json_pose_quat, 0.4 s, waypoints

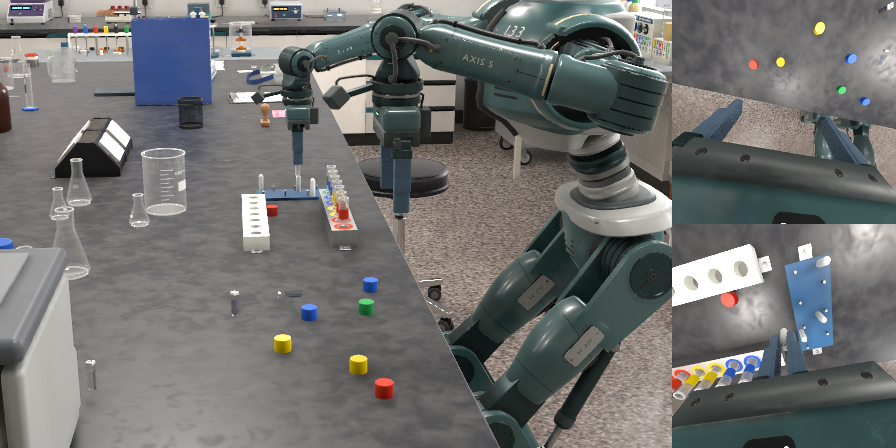R 464 -390 102, 0 0 -100, -1 -100 0, 10. L 387 458 254, 0 -1 -100, -1 -100 1, 110. Base. Camera 600 1770 613, -10 -95 -29, -99 10 0
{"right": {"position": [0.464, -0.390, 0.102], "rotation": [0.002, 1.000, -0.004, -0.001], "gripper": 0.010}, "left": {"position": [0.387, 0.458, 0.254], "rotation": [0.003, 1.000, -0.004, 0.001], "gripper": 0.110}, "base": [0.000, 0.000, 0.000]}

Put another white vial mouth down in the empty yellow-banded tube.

{"right": {"position": [0.411, -0.260, 0.141], "rotation": [0.001, 1.000, -0.004, -0.003], "gripper": 0.007}, "left": {"position": [0.387, 0.458, 0.253]}}
